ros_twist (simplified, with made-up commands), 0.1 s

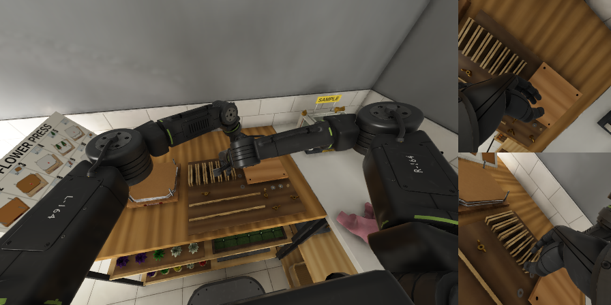R 482 -62 940, 0 0 -100, 96 27 0, 11, tips 13 23 105, 13 56 105, 5 36 62, -8 34 56, -18 33 50. L 567 -176 968, -7 -86 -50, -12 -49 86, 13, tips 13 -26 104, 20 -52 105, 5 -53 105, -8 -34 55, -18 -33 50. Base. Head -10 46. Camera 134 -15 1395, 69 -12 -72, -17 -99 0

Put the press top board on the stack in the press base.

right_twist: {linear: {x: 0.000, y: 0.000, z: 0.000}, angular: {x: 0.00, y: 0.00, z: 0.00}}
right_gripper: {position: 0.011}
right_thumb: {thumb_x: 0.000, thumb_y: 0.000, thumb_z: 0.000}
right_index: {index_x: 0.000, index_y: 0.000, index_z: 0.000}
right_middle: {middle_x: 0.000, middle_y: 0.000, middle_z: 0.000}
right_ring: {ring_x: 0.000, ring_y: 0.000, ring_z: 0.000}
right_little: {little_x: 0.000, little_y: 0.000, little_z: 0.000}
left_twist: {linear: {x: -0.002, y: -0.029, z: -0.007}, angular: {x: -0.03, y: 0.15, z: 0.29}}
left_gripper: {position: 0.014}
left_thumb: {thumb_x: 0.000, thumb_y: 0.000, thumb_z: 0.000}
left_index: {index_x: 0.000, index_y: 0.000, index_z: 0.000}
left_middle: {middle_x: 0.000, middle_y: 0.000, middle_z: 0.000}
left_ring: {ring_x: 0.000, ring_y: 0.000, ring_z: 0.000}
left_little: {little_x: 0.000, little_y: 0.000, little_z: 0.000}
cmd_vel: {linear: {x: 0.000, y: 0.000}, angular: {z: 0.00}}
head: {pan: 0.00, tilt: 0.00}
